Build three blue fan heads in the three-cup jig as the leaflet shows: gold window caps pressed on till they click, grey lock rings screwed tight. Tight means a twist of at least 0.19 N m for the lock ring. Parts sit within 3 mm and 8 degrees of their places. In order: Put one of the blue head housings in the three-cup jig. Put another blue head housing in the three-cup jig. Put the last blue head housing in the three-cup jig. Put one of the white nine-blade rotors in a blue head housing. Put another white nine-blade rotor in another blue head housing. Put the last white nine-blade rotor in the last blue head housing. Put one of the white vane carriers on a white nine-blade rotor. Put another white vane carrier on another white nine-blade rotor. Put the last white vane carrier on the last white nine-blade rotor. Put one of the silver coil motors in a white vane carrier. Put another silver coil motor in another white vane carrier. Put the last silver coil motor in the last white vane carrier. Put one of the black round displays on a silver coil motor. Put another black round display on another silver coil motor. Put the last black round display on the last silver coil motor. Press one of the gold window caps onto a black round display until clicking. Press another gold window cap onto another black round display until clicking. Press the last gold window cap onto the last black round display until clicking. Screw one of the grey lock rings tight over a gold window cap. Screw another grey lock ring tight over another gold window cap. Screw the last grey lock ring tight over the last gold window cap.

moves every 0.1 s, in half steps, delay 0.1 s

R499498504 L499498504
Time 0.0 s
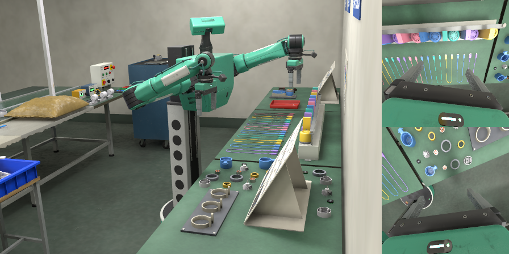C515 R508600684501600500448500415110e428586713 L624592776500600500448500415110e640550868

R499494504 L499496504
R500488502e502488498 L500488502e499492496
R500478502e502478498 L500478502e499482496
R499468504e502468498 L499468504e499470496
R499460504e502462498 L499462504e500464498
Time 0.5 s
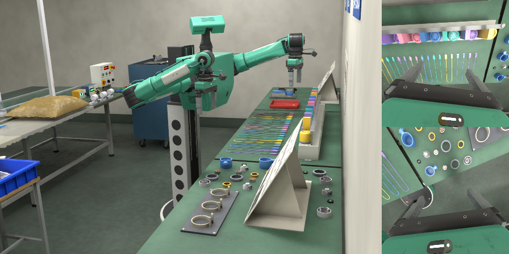C515 R508597684501600500448500415110e429582713 L624590776500600500448500415110e640546868

R499450504e502454498 L499452504e499456496
R500444502e505450497 L499444504e499454496
R499444504e505450497 L499444504e497452495
R499450504e503454496 L499450504e499456496
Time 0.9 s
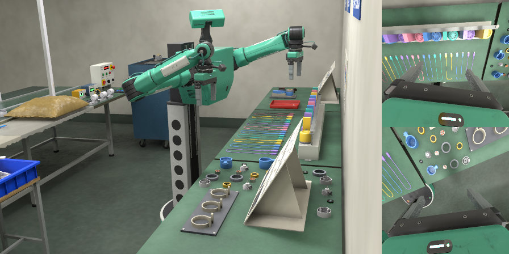C515 R508588684501600500448500415110e429575712 L624581777500600500448500415110e640539868

R499452504e502454498 L497452504e499456496
R500452502e502452498 L500454502e499456496
R499452504e502452498 L500454502e499456496
R499452504e502454498 L499454504e499458496
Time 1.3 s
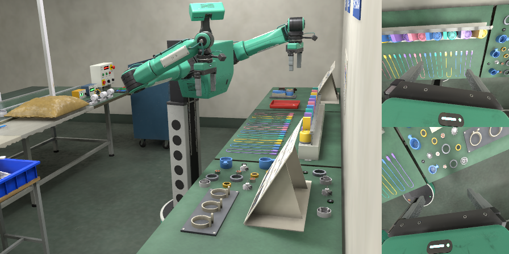C515 R508577684501600500448500415110e429563712 L624569776500600500448500415110e640526868

R499454504e502456498 L497454504e499460496
R499458504e502458498 L499458504e499460496
R499456504e502456498 L499456504e499460496
R500456502e502456498 L499456504e499460496
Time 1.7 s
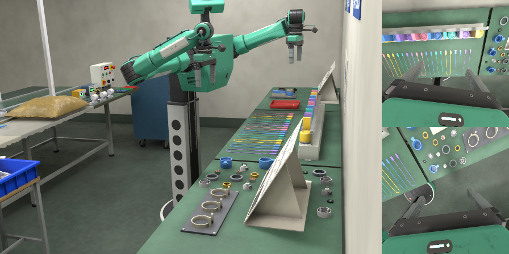C515 R508568684501600500448500415110e429554712 L624561776500600500448500415110e640518868

R499458504e502458498 L499458504e499462496
R499458504e502460498 L499462504e501464496
R497454504e502456498 L499456504e499460496
R500456502e502456498 L499456504e499460496
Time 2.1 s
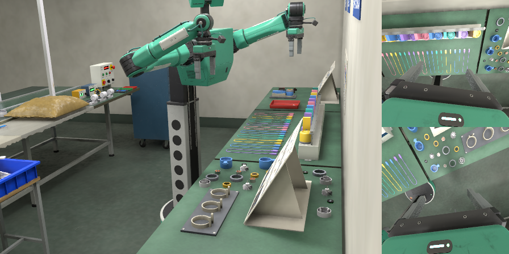C515 R508560684501600500448500415110e429548712 L624553776500600500448500415110e640511868

R499458504e502456498 L499456504e499460496
R499456504e502456498 L499458504e499460496
R499456504e502456498 L499456504e499460496
R499456504e502458498 L499458504e499462496
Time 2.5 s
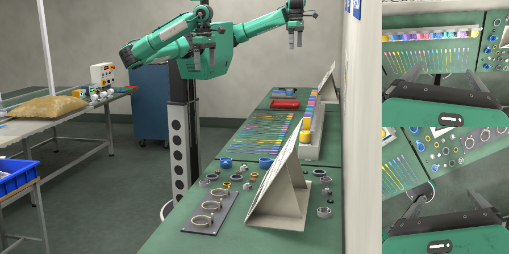C515 R508552684501600500448500415110e429539712 L624544776500600500448500415110e640502868

R499458504e502458498 L499460504e499462496
R499458504e502460498 L499460504e499462496
R499460504e502460498 L499458504e499462496
R499464504e500460500 L499462504e501464496
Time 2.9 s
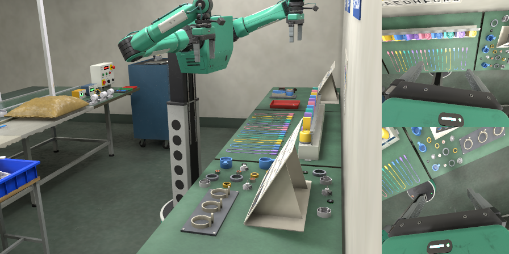C515 R508542684501600500448500415110e429528712 L624535777500600500448500415110e640492868

R499472504e498462502 L499472504e501470496
R499480504e500474500 L497484504e501482496
hold
L500496502
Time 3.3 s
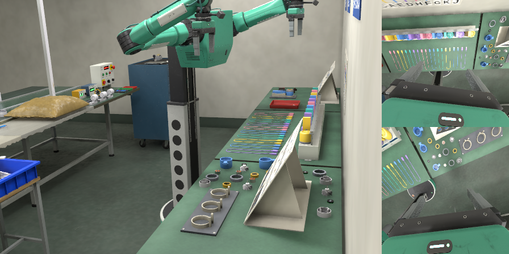C515 R508538684500600500448500415110e428523713 L624530777500600500448500415110e640488868

R500498502
hold
hold
hold
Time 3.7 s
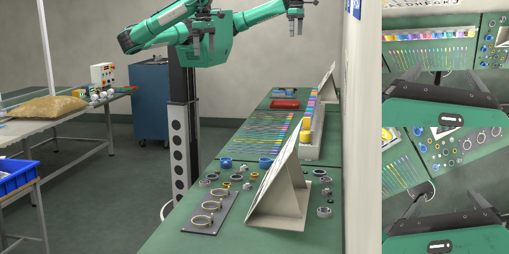C515 R508538684501600500448500415110e428523713 L624530776500600500448500415110e640488868

B500496501
B499491503
B498485505
B497479507
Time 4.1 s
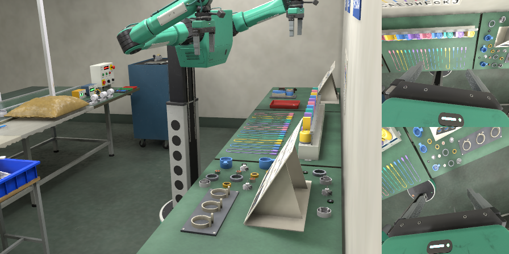C515 R508537681500600500448500414110e427523709 L623530775500600500448500414110e638488866

B497473508
B497468510
B496463512
B496458513
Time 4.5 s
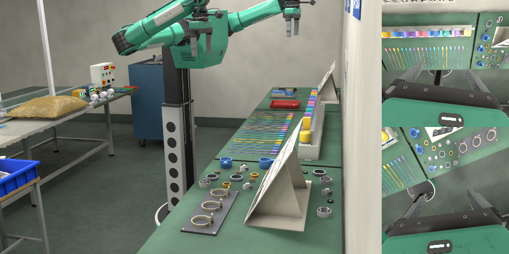C515 R505538673501600500450500413110e425523701 L618530769500600500450500413110e632487861

B495454514
B495450516
B495445518
B495441519
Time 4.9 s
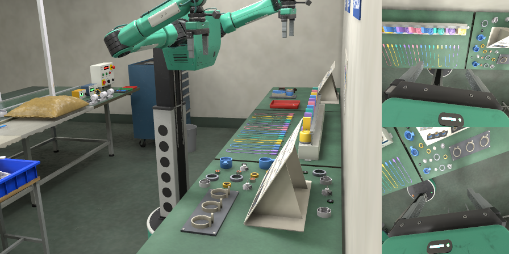C515 R501538655501600500455500411110e419523677 L609530757500600500455500411110e617488849

B494439519
B494437520
B494435520
B493433521
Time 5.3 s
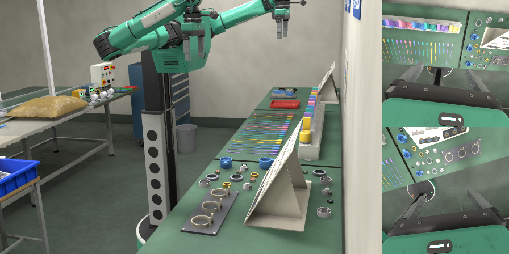C515 R497538636501600500459500409110e415523658 L600530743500600500459500409110e605488838

B493432522
B494431522
B494431522
B493432521
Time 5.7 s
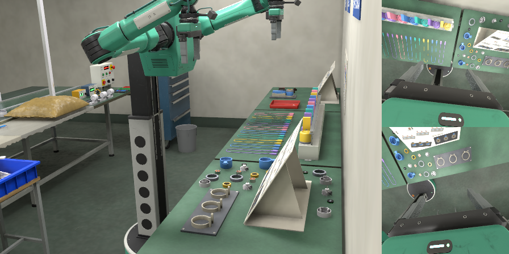C515 R494538610501600500466500406110e410523623 L588530725500600500466500406110e586488817

B493433521
B494434521
B494436520
B494439519
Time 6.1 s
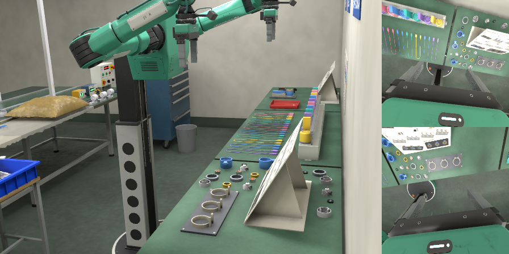C515 R492538591501600500471500404110e408523602 L581530710500600500471500404110e575488805

B494442518
B495445518
B495449516
B496454515
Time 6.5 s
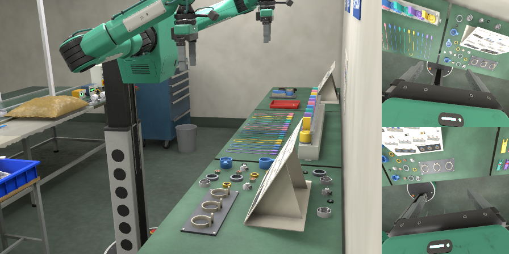C515 R492538569501600500477500403110e407523572 L573530693500600500476500403110e560488785

B496458513
B496463512
B496468510
B497473509
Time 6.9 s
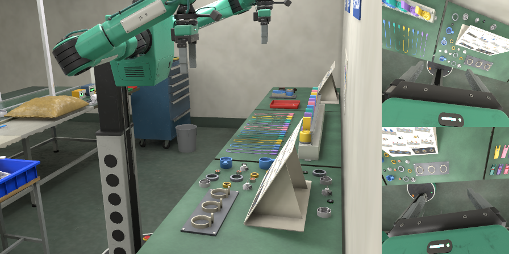C515 R492538557501600500480500402110e408523559 L570530684500600500480500402110e554488777

B498479507
B499485505
B499491502
B500495501
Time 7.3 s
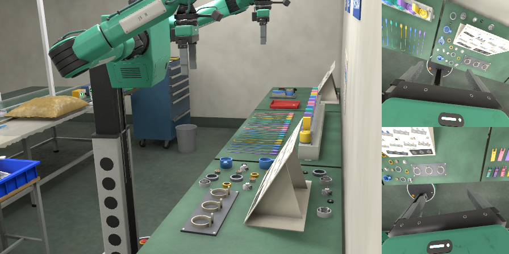C515 R493538551501600500481500402110e408523550 L568530679500600500481500402110e550488771

B502494502
B506486505
B511476508
B516466511
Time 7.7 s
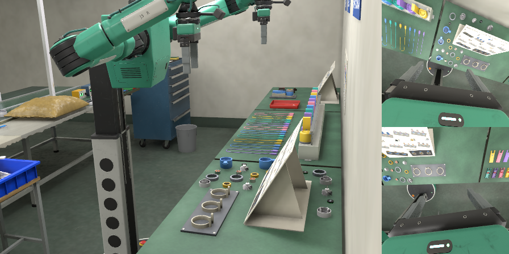C515 R495537549501600499483500402110e409523546 L569530678500600500482500402110e550488768

B520457513
B523450516
B526445518
B528441519
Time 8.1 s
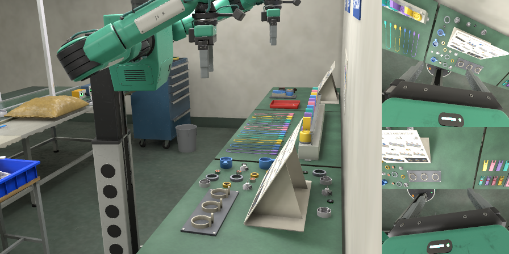C515 R507538530501600500486500401110e420523528 L576530662500600500486500401110e553488754

B529439520
B529439520
B529439519
B527442518
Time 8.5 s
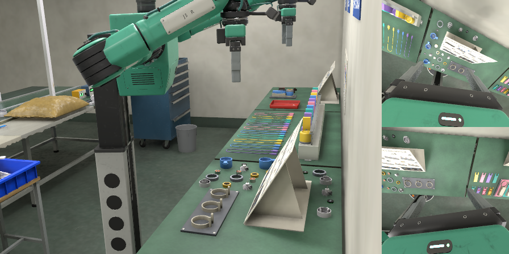C515 R527538505501600500493500400110e443523494 L587530641500600500493500400110e559488729

B525447517
B522453515
B518460513
B514469510
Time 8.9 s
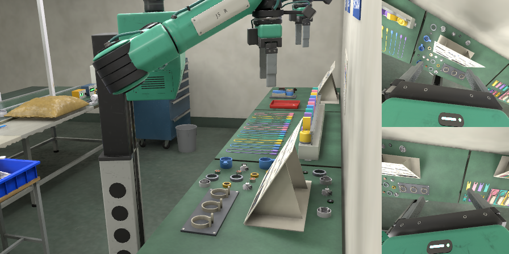C515 R540538490500600500497500400110e455523478 L595530628500600500497500400110e562487717

B510479507
B505489504
hold
hold
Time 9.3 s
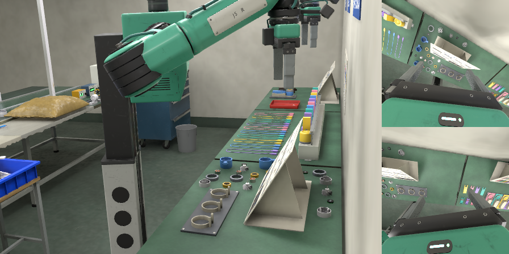C515 R546538484500600500499500400110e462523468 L598530623500600500499500400110e564487710

hold
hold
hold
hold
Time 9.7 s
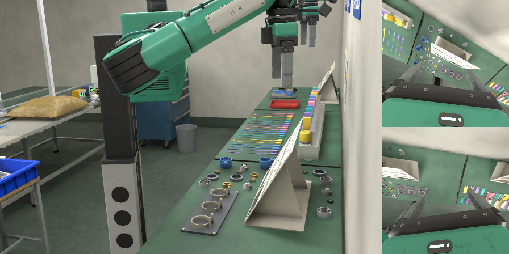C515 R546537484501600500499500400110e462523468 L598530624500600500499500400110e564487710

hold
hold
hold
hold
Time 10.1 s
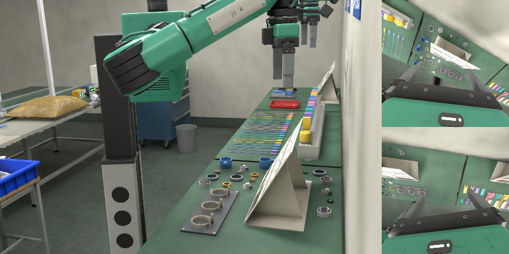C515 R546538484501600500499500400110e462523468 L598530623500600500499500400110e564488710

E503501
E520510
E551525
E586542
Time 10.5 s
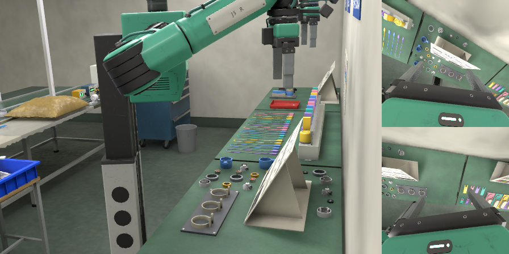C515 R546538484501600500499500400110e462523468 L598530623500600500499500400110e564488710

E614555
E627561
E622559
E599548
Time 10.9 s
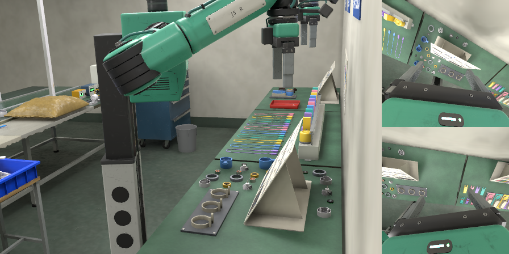C515 R546538484501600500499500400110e462523468 L598530623500600500499500400110e564488710

E564531
hold
hold
hold
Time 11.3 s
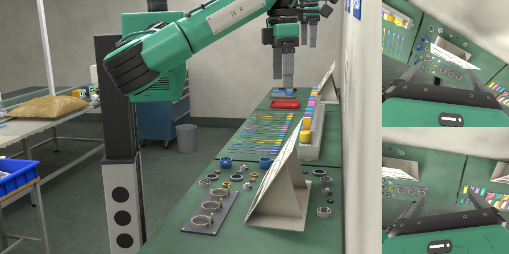C515 R546538484501600500499500400110e462523468 L598530623500600500499500400110e564488710

hold
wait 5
R498500504
R498502504
R498502506
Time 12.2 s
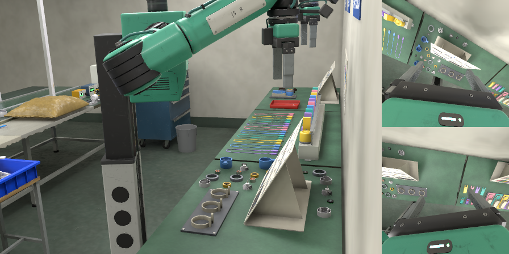C515 R546538484501600500499500400110e462523468 L598530623500600500499500400110e564488710

R498502506502500500500
R498504506
R498506508502500498500
R499508510502500498500e502508502
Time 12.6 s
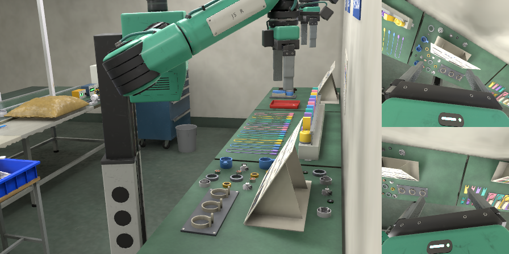C515 R546539485501600501499501400110e462524468 L598530623500600500499500400110e564488710

R501508510e506514502
R503508510502500498500
R503510512504500498500
R501514512
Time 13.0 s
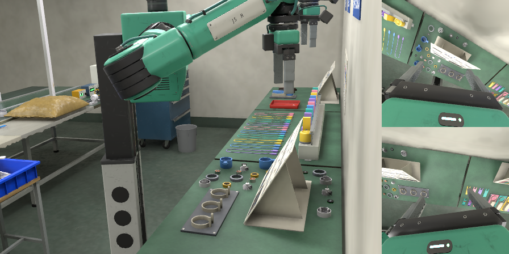C515 R547541486502600503499503400110e462526468 L598530623500600500499500400110e564487710

R501512514504500500500e506510502
R503514516504500498500e510514501
R505514518504498498500e504510500
R505516520504498498500e504510500
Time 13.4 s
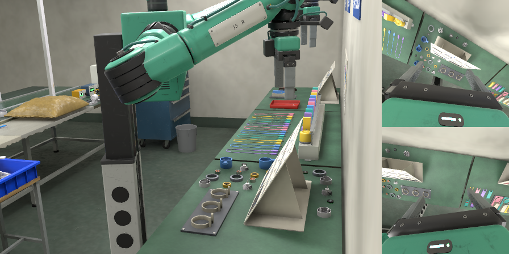C515 R548545489503600505499505400110e463528468 L598530623500600500499500400110e564487710

R505516522504498498500e510512501
R505516522506498498500e510512501
R507518524506498498500e510512501
R508520528506498498500e512516501
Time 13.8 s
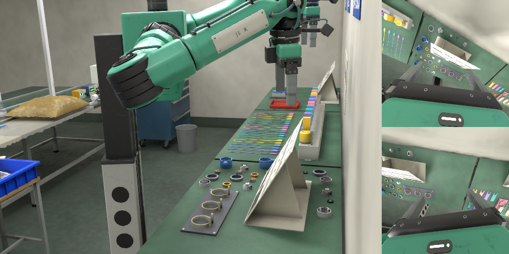C515 R550549493504599509500509400110e464532469 L598530623500600500499500400110e564488710

R510516530506498498500e514512501
R510518532506496498500e514512501
R512518533506496496500e512510501
R512518537506496496500e514510501
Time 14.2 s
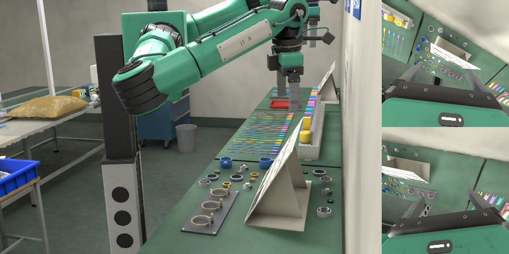C515 R553554499505599514503513401110e466535469 L598530623500600500499500400110e564487710

R512518539508496498500e518510501
R514516541508494498500e520512501
R514516543508494498500e524512503
R515514545506494498500e520510501
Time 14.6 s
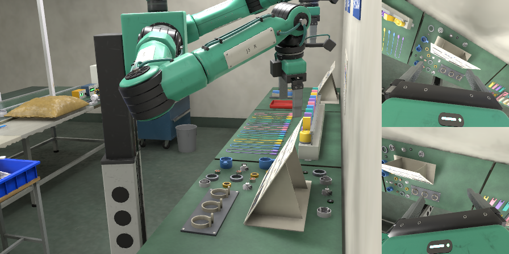C515 R556557506506598518506518402110e469538469 L598530623500600500499500400110e564488710

R515514547506492496500e524508503
R513512549506492496500e524510503
R513512553506492498500e528508502
R513510553506492498500
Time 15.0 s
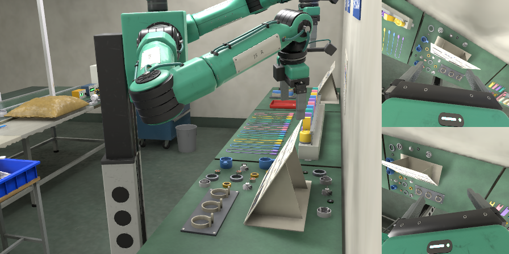C515 R559561517507597523512522403110e475540470 L598530623500600500499500400110e564487710

R513508555506490496500e532506504
R511508555506490498500e534506504
R511506555504490498500e536504504
R511504553504490496500e536502506
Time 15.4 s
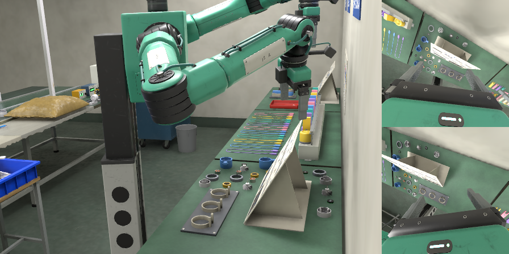C515 R563563528506596526519525405110e482540471 L598530623500600500499500400110e564488710

R509502556504490496500e536500506
R507502556502490498500e536496504
R505502554502490498500e540494508
R505500552500490498500e538492506
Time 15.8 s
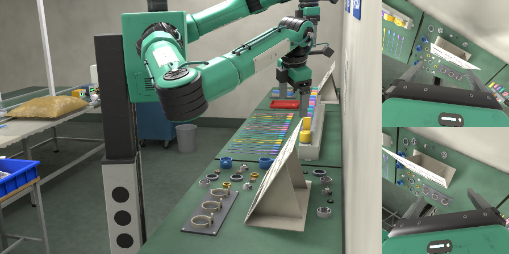C515 R565564538506596528526526407110e487540471 L598530623500600500499500400110e564487710

R503500550500490498500e534488504
R501500548500490498500e536482506
R499500546498490498500e536480506
R496498542498492498500e530478504
